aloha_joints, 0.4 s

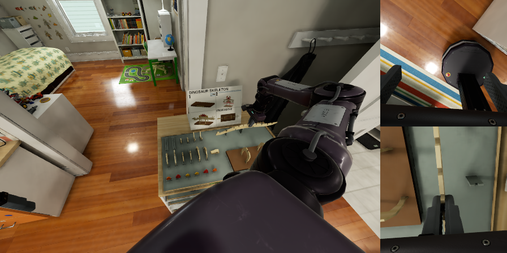R joints 86 93 -108 63 -69 10 2, 290 -698 993, 0 0 -100, 87 -50 0, 4. L joints 147 53 -135 117 -80 29 144, 419 275 1220, 0 0 -100, 0 -100 0, 110. Torso joints 879. Base. Head -40 48. Camera 115 -53 1588, 51 -43 -75, -64 -77 0
[2.558, 0.932, -2.357, 2.048, -1.392, 0.500, 2.509, 1.00, 1.494, 1.622, -1.891, 1.106, -1.209, 0.173, 0.035, 0.03, 0.879, 0.000, 0.000, 0.000, -0.697, 0.839]

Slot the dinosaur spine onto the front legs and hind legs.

[2.552, 0.929, -2.358, 2.042, -1.388, 0.499, 2.507, 1.00, 1.474, 1.958, -1.799, 1.470, -1.258, 0.068, 0.036, 0.00, 0.879, 0.000, 0.000, 0.000, -0.696, 0.839]
